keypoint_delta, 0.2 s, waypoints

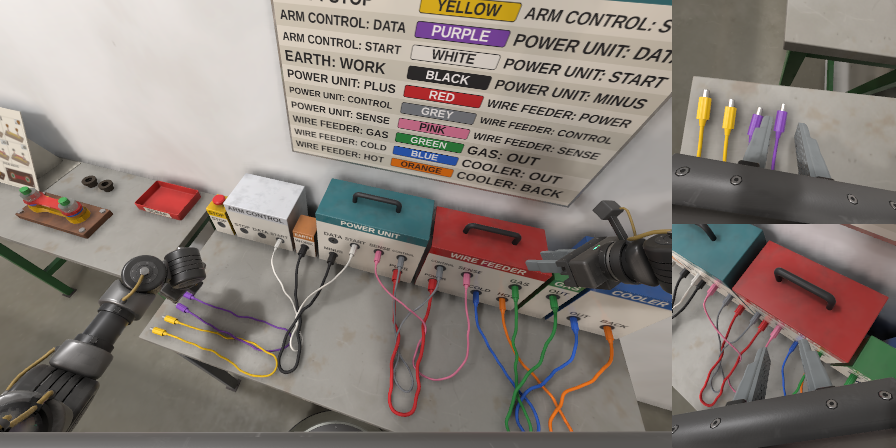R 412 505 309, -28 82 51, 88 0 47, 34. L -427 745 371, -46 87 21, 41 0 91, 27. Base. Head 0 51. Camera 820, 0 78 62, 100 0 0

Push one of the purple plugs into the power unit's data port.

R500500500 L496502500500500498501500498 B500500500 E500500
